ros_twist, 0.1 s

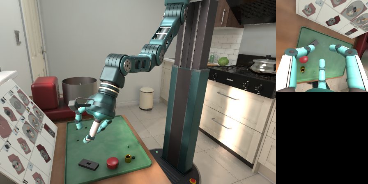R 666 198 147, 27 -39 -88, -46 -85 24, 49, tips 0 -33 152, 28 16 153, -28 16 152. Base. Camera 824 664 445, -58 -75 -31, -80 60 4

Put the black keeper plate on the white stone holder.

twist: {linear: {x: 0.002, y: 0.001, z: -0.091}, angular: {x: 0.00, y: 0.00, z: 0.00}}
gripper: {position: 0.049}
thumb: {thumb_x: 0.000, thumb_y: 0.000, thumb_z: 0.000}
index: {index_x: 0.000, index_y: 0.000, index_z: 0.000}
middle: {middle_x: 0.000, middle_y: 0.000, middle_z: 0.000}
cmd_vel: {linear: {x: 0.000, y: 0.000}, angular: {z: 0.00}}
